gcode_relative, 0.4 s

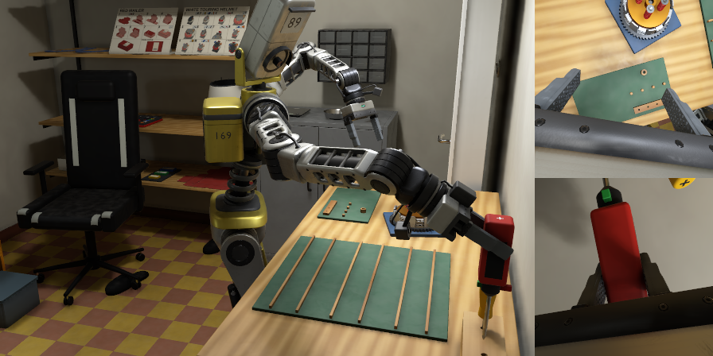R 362 -844 275, 79 -35 -50, 41 91 0, 42. L 393 74 224, 27 -35 -90, -79 -61 0, 110. Base. Camera -70 -1602 640, 8 95 -30, 100 -9 -1

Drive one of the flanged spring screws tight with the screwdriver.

T1 G91 G1 X-33.6 Y64.5 Z9.7 A0.1 B-0.2 C1.0 S25.2
